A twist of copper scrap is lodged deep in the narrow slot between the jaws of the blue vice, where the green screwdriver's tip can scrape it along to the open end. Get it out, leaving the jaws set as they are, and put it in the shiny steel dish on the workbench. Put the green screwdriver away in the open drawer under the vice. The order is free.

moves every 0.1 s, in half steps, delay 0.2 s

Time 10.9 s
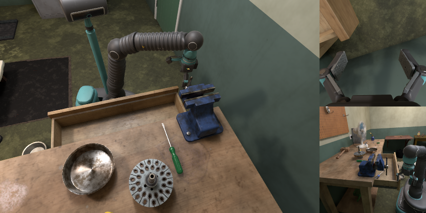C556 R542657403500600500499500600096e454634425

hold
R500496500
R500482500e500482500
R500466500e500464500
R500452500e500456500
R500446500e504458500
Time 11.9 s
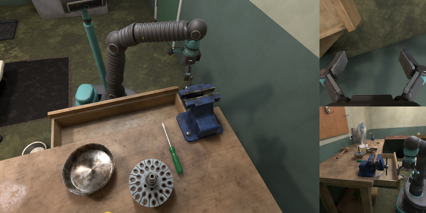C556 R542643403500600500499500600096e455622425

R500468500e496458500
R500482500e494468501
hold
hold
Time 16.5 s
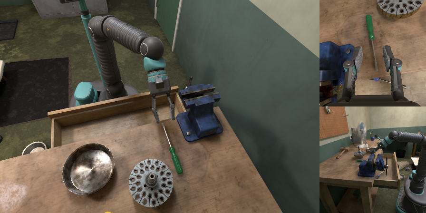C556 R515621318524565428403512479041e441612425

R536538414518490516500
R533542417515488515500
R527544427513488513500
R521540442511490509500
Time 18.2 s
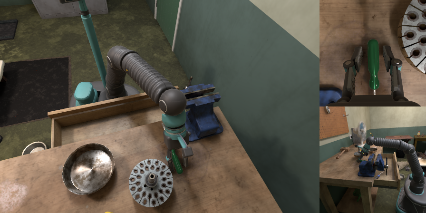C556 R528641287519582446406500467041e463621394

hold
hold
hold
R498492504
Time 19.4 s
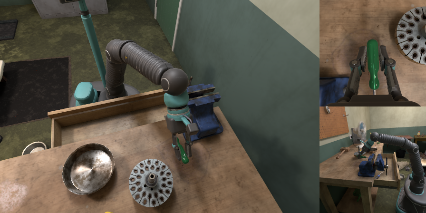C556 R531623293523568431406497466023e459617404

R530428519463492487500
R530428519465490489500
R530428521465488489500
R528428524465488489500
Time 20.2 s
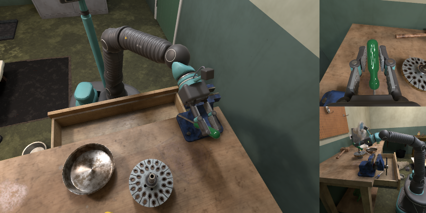C556 R544591302543520412411491454023e452614415

R524432546469478487500
R529440552473476486500
R529446558475472488500
R536458561479470488500
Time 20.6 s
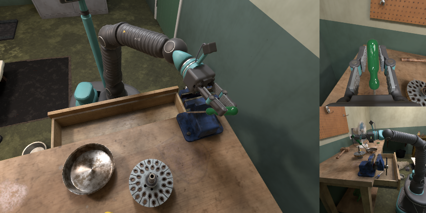C556 R549577311557495418418487444023e448613419

R538466565483468488500
R540474569485466489500
R540482569487464491500
R541492571489462493500
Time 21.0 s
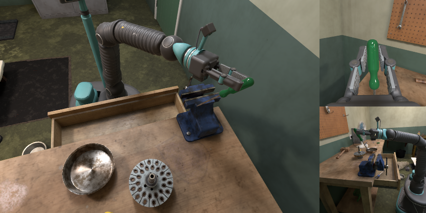C556 R557568325572479434431484430023e446612422

R541498573490460497500
R539506573492462499500
R539512573492462501500
R537514573492462505500
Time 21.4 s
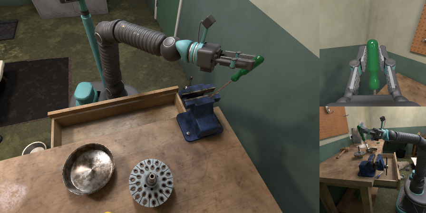C556 R566566340586471458452480415023e445612423

R534522569493464507500
R528522560495470507500
R520518542497478506500
R510510523498486504500
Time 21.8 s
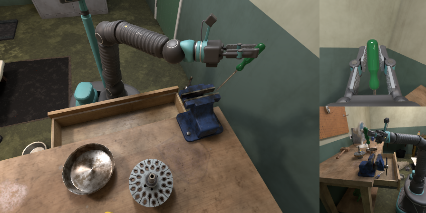C556 R573570354594472481474475407023e446612423

R505504508
hold
hold
R494512499
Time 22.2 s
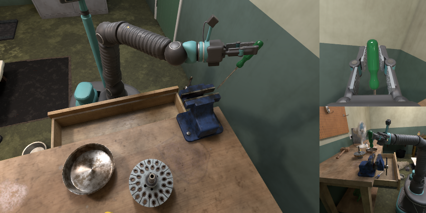C556 R576572360596475492485473405023e446612422

R488528499
R484542495
R479550492
R477554488
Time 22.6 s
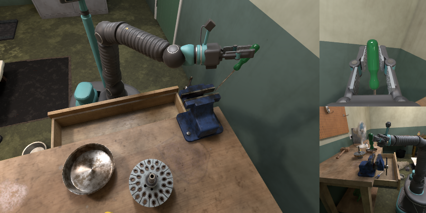C556 R574578359596475492485473405023e444612424

R479550488
R483540490
R487530493
R488518495
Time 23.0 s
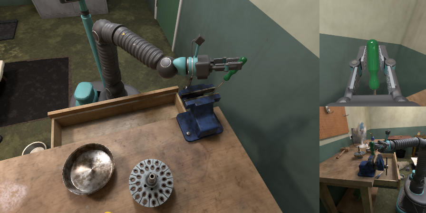C556 R569588357596475492485473405023e441612426

R485508493
R485500493
R488500495
hold
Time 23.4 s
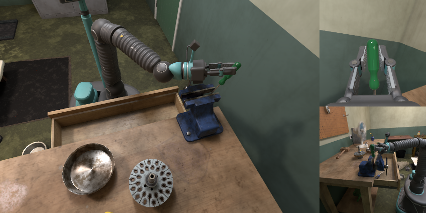C556 R566591356596475492485473405023e440612427

hold
R500498500
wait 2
R496500498
R494500499
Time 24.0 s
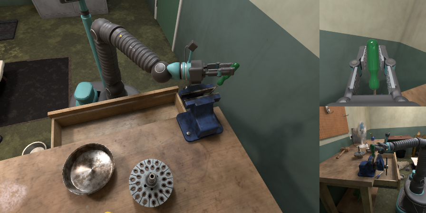C556 R565591355596475492485473405023e440612427

hold
R500498500
hold
hold
R506484503
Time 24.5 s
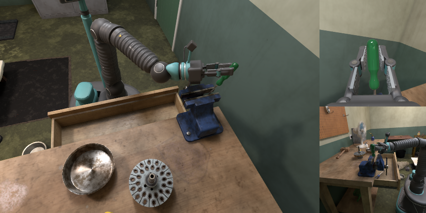C556 R564591355596475492485473405023e439612427

R517466508
R525442514
R526426520498500500500
R499424528494494505500
R463438534493488509500
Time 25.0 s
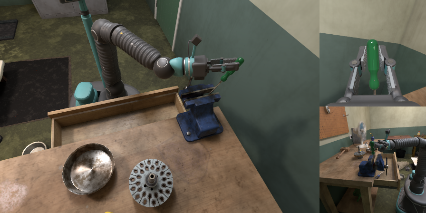C556 R568582357597475492485473405023e442612425

R425466539492486517500
R407500539490484527500
R405528535493486533500
R414552528497488536500
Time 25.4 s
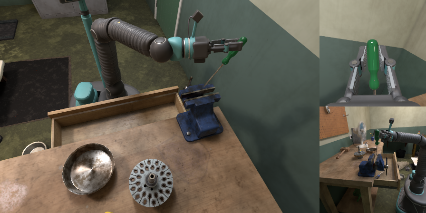C556 R559572365599484501496467406023e436612431

R422566525501490538500
R430576521504492540500
R437586516506494540500
R441594513508494539500
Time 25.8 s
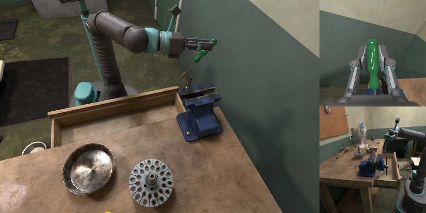C556 R540583371599510509512467406023e430613440

R447598509508496539500
R452604504510498539500
R460608498509502537500
R467610489509504535500
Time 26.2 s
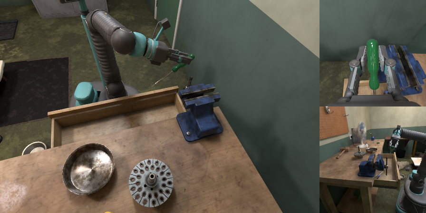C556 R528603373592537513522477405023e428613445

R474610480507506532500
R481612472507508530500
R487610469507510528500
R489608467504510526500
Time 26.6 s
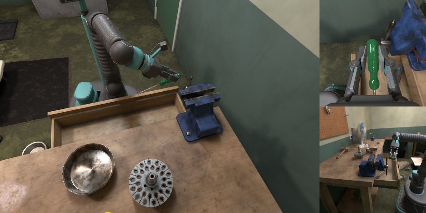C556 R522624371583555513523488403023e428614446

R491608465502512524500
R493608465502512524500
R491608467502512522500
R491606469502512522500
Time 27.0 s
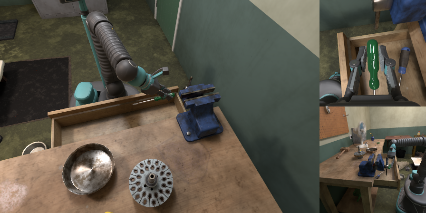C556 R519650363571570509516496401023e431613441

R490598475502510520500
R490588481499508516500
R493566489499506510500
R498544496501502506519
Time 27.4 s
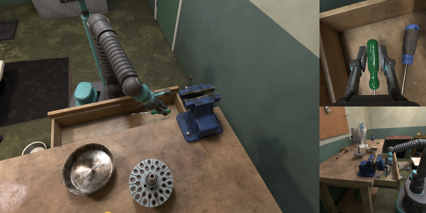C556 R517673357560580506509500400023e434612436

R500520500500500502500
R500506500
hold
hold
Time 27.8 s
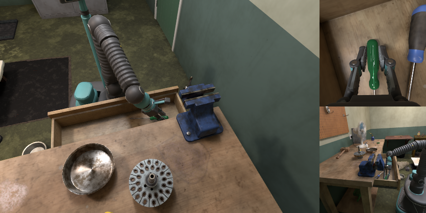C556 R517681356557582504507500400023e434612434

hold
hold
hold
R500482500
R500464500500502500479
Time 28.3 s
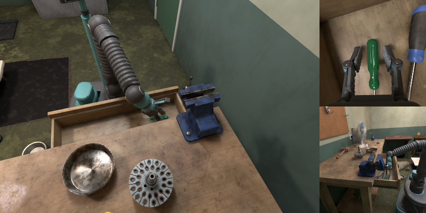C556 R517681356557582504507500400042e434612434

R500448500506504497500
R500440500514506495500
R502446498521510492500
R504458498529514491500
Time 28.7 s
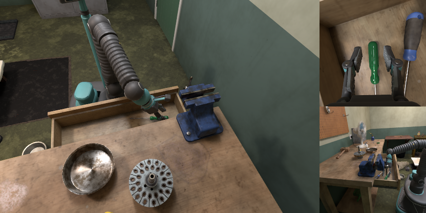C556 R517671356559581506505505400042e434612435

R504466496533516489500
R501466494533516489500
R501466492533516489500
R501466492533514489500
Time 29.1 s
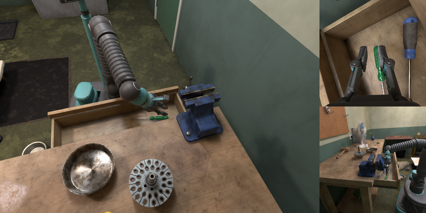C556 R517663355566574517495527404021e436612432

R501466492533514489500
R499464490533514489500
R499462488533514489500
R499464486535514489500
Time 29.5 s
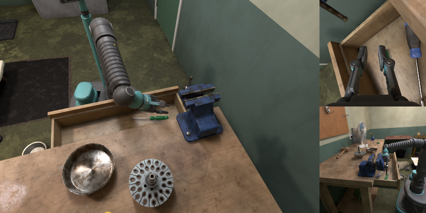C556 R517655354574563526488550414021e438612428

R499464486535514487500
R499464488533512487500
R499464486533512489500
R501464484533512489500
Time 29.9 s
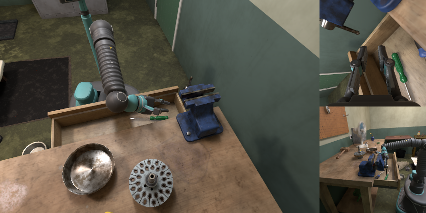C556 R517647351581548532485571431021e439612423

R500464482533512487500
R498464482535512487500
R498464480535510489500
R502464480535510489500
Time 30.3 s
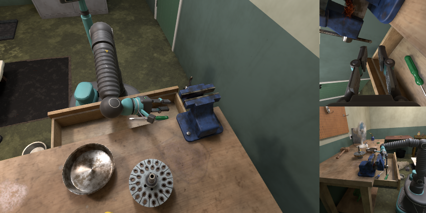C556 R517639347588532535487587452021e440612420

R508468477535510487500
R512472477535510487500
R518480476535508489500
R524484478533506489500
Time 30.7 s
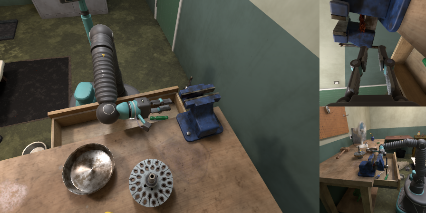C556 R518632342593515534492597477021e441613415

R524490480527504491500
R519494486520504494500
R509498493512502497500
hold
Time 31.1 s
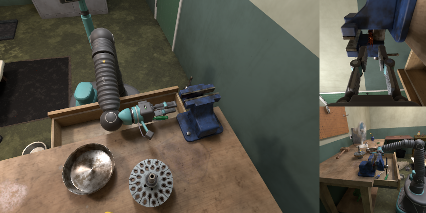C556 R522630338594503533498600498021e442614411

R500500500
hold
R502500502
R511500505
R523498510
R531498513
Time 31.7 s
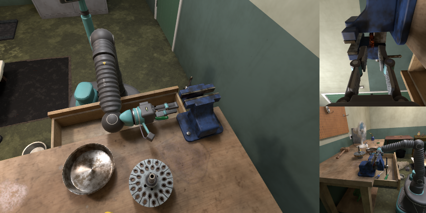C556 R523630338594502533498600500021e443614411

R535500515
R533500513
R529500511
R523500510
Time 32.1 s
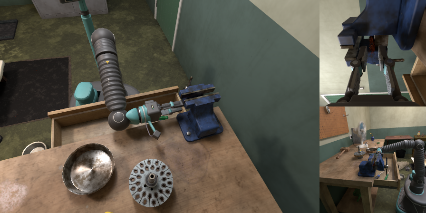C556 R530630341594502533498600499021e444613411

R521500508
R521500506
R519500506
R511500505
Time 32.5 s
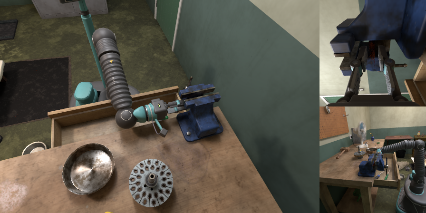C556 R535630343594502533498600499021e445614412

hold
hold
R500500500500500500479
hold
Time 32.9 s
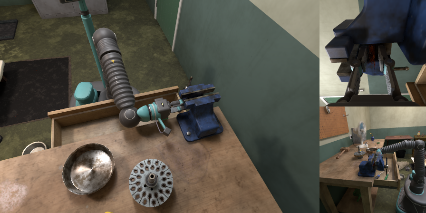C556 R537630343594502533498600499021e445613412

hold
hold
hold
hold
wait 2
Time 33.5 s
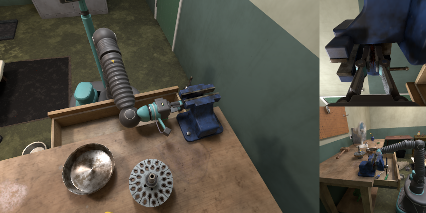C556 R537630343594502533498600499007e445613412

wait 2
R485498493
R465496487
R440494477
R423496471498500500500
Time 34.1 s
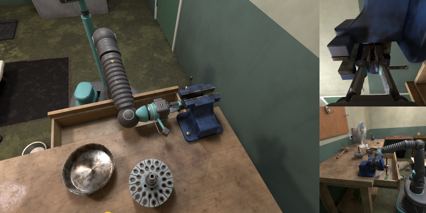C556 R534629342594502533498600499007e444613412

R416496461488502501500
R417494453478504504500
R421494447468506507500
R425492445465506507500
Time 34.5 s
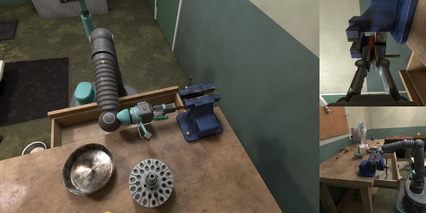C556 R517628334595505531497600491008e442614410

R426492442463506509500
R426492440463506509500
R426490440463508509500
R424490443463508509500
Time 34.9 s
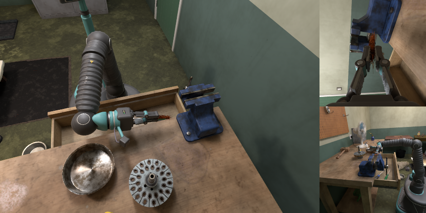C556 R500627322595519523490593466008e439615405

R424490443463508509500
R422490441463506509500
R422490441463506509500
R422492443463508511500
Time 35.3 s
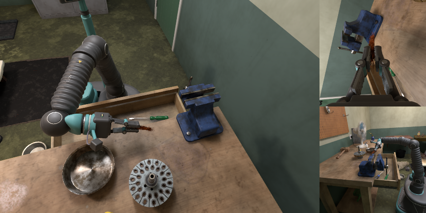C556 R484624310595531511481580443007e435616399

R422492443463508511500
R420494441465506511500
R420498439465506511500
R420500441465506511500
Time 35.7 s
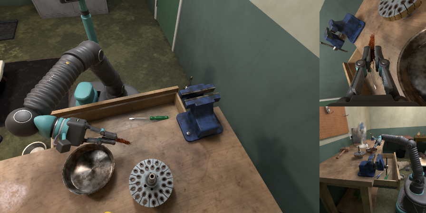C556 R466623297592540497472560425007e430619392

R423504445467506513500
R429508450471504513500
R448506463477504510500
R466504475484502505500
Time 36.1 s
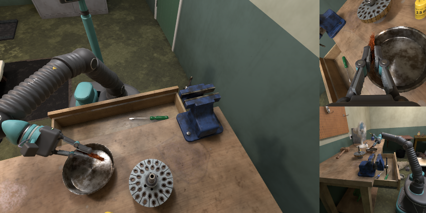C556 R450624285588546484465537414007e425623384

R483500490492502503500
hold
hold
hold
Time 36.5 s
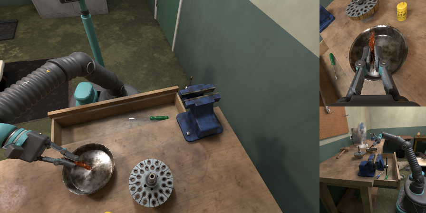C556 R445624282586547479463530412007e423624382

R510516499
R518532496
R524544494
R524546496
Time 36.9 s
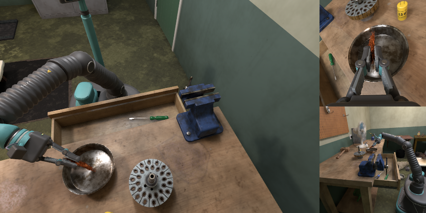C556 R447628282586547479463530412007e424623383

R522540496
R516530497500500500519
R508518499
hold
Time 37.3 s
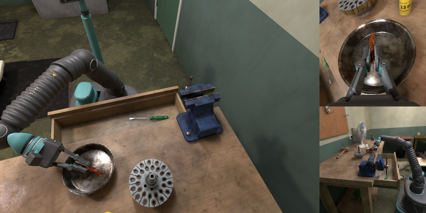C556 R451636281586547480463530412007e426622385

hold
hold
hold
hold
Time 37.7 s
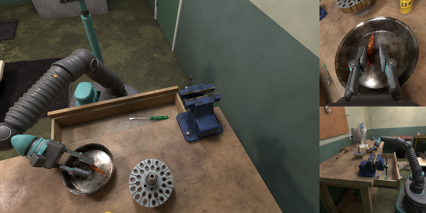C556 R452637281586547480463530412026e426622385

hold
R488490503
R476478504
R459464510
R447454513
R439448516
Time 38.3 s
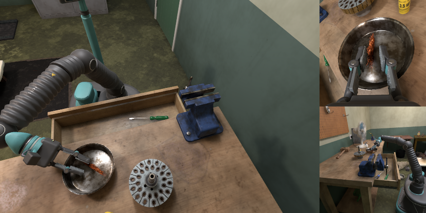C556 R447633282586547479463530412026e424623385

R443450513
R455458510
R470472507
R486486505
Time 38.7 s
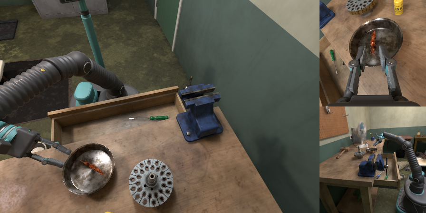C556 R435622285586547479463530412026e419625382

hold
hold
hold
hold
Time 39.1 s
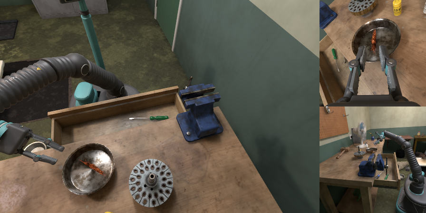C556 R433620285586547480463530412026e418625381

hold
hold
hold
hold
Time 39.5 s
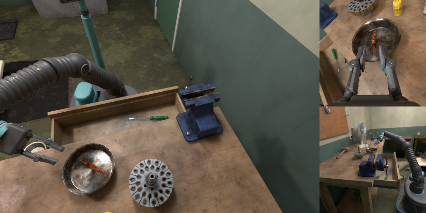C556 R433620285586547480463530412026e418625381

hold
hold
hold
hold
